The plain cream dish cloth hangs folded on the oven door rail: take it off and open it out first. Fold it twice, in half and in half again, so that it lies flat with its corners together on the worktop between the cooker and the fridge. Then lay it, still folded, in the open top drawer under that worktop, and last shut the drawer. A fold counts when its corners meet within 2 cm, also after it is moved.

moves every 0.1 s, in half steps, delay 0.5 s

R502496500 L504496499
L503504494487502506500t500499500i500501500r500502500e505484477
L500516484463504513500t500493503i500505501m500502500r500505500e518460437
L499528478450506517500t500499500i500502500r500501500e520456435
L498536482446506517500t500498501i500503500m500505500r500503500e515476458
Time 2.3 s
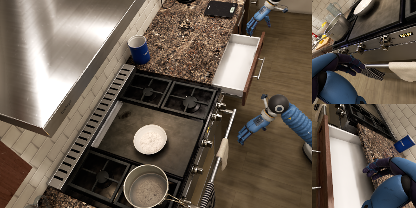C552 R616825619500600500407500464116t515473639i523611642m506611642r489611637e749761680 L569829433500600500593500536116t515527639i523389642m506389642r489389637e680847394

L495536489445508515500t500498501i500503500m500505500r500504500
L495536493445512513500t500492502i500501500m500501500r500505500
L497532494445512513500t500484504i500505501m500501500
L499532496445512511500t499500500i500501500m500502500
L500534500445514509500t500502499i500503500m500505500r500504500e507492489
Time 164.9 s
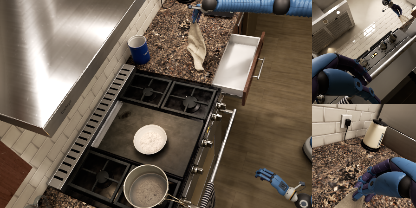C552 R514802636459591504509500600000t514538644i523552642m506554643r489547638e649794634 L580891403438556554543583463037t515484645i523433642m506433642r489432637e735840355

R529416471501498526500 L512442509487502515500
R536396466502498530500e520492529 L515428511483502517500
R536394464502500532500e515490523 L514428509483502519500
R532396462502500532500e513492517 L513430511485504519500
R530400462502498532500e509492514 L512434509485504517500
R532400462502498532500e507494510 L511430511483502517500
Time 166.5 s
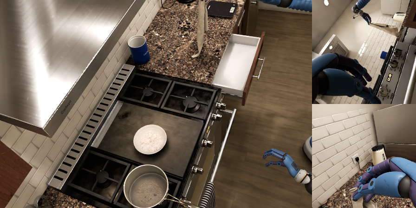C552 R530746612415553504505500600000t514538644i523552642m506554643r489547638e655789644 L585852408421547539512575435037t515484645i523433642m506433642r489432637e745828342

R538434422499494514500 L515436519485504519500t500501500i500499500m500499500r500499500
R536444420501494514500e472488457 L513442521483504519500
R534454418501494514500e474488459 L513442519483502517500
R530464422501494510500e476490461 L515440521483502517500
R528476426498494508500 L515446523485502517500t500501500m500499500r500499500
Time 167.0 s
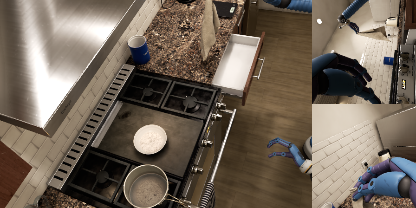C552 R539726593408540500501500600000t514538644i523552642m506554643r489546638e650785637 L588834412415539534498564423037t515484645i523433642m506433642r489432637e746820337

R526482425498494506500 L513442525485504519500
R524490423500494504500 L515446527483504519500i500499500
R524494421500492506500e480502457 L515444525483502517500
R526496421498492506500e482502461 L515444527483502517500t500501500
R526494423498494506500e480502453 L515442527483504519500
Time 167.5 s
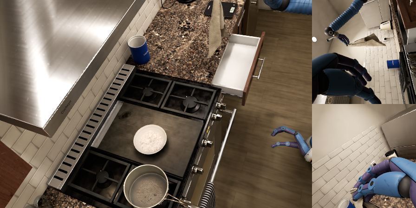C552 R548712572404529495495500600000t514538644i523552642m506554643r489546638e643782627 L591818417410530531487550414039t515485645i523432642m506432642r489431637e747813334

R524498421500494504500e477506445 L515448527485504519500i500499500m500499500r500499500
R524498419500492504500e479504447 L513444525485502517500
R524498421498492506500e481504447 L515446527483502517500
R524496421498494506500e481502445 L515442525483502519500
R524496421500494506500e483502447 L515444527483504519500t500501500m500499500r500499500
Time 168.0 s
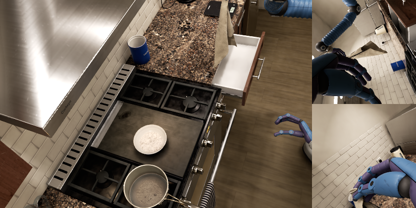C552 R553710553404524490490500599000t514538644i523552642m506554643r489546638e637782616 L593804424407520529479535409040t514486645i523431642m506431642r489430637e746805332

R524498421500494506500e485502449 L515448525483504517500
R524496421498492506500e485502443 L513446525485502515500
R524498423498492504500e487504445 L509466516491500510500
R524498423498494504500e487502443 L504488506
R524494423498494506500e489500442
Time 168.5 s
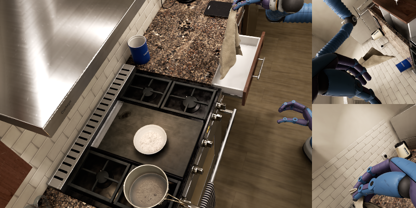C552 R559710531403520484484501599000t514538644i523552642m506554643r489546638e632782602 L597789431405509529472516405042t514487645i523430642m506430642r489429637e744797331

R524500421500492506500e491506442
R522496421500492506500e491500442
R522498429498494504500e493500442
R514500457
R507492488500498502500
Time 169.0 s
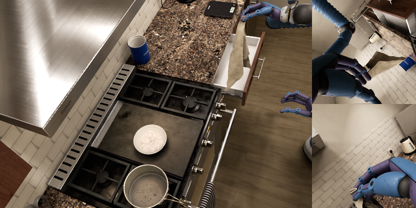C552 R565709507404514477477501597000t514538644i523552642m506554643r489546638e628781588 L599778437405500530470500405044t514488644i523430642m506429642r489428637e742789331

hold
hold
hold
hold
R502498504
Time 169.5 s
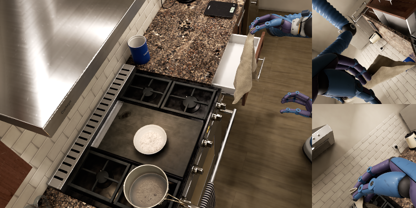C552 R570709487404510472472500596000t514538644i523552642m506554643r489546638e626781574 L599778436405500530470500405044t514488644i523430642m506429642r489428637e742789331

R500500506 L504498502
hold
L502496502
hold
hold
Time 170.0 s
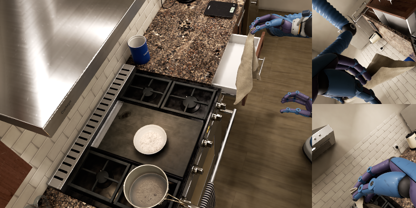C552 R570710487405510472472500596000t514538644i523552642m506554643r489546638e626781574 L599778436405500530470500405044t514488644i523430642m506429642r489428637e742789331

hold
hold
hold
hold
hold
